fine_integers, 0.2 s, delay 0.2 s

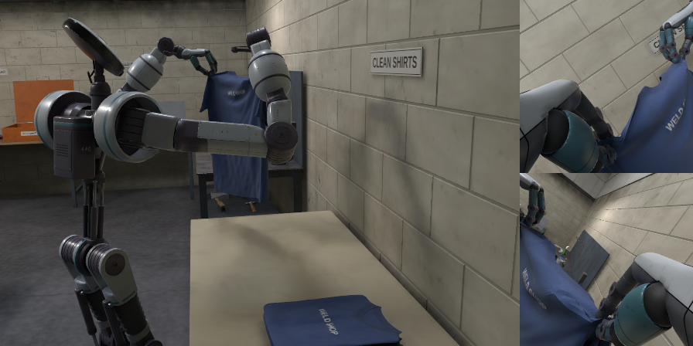R 655 -248 726, 44 24 -87, 77 40 50, 0, tips 21 48 153, 31 66 156, 5 63 154. L 735 126 733, 28 -42 -86, -47 73 -50, 0, tips 22 -51 151, 31 -69 156, 6 -63 153. Base. Camera -1043 -1544 774, 77 60 -22, 61 -79 -3
65487,-24788,72593,14584,23985,6474,0,2084,4781,15341,3094,6647,15562,487,6347,15390,73487,12619,73347,-8163,27775,-7497,0,2217,-5150,15134,3065,-6927,15560,625,-6326,15275,0,0,0

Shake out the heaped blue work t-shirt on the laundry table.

65835,-24629,72426,14584,24010,6372,0,2567,8323,13734,2826,4078,14340,634,5375,14882,73875,12894,73074,-8191,27800,-7489,0,2554,-7995,13810,2837,-4341,14337,682,-5513,14836,66,24,7
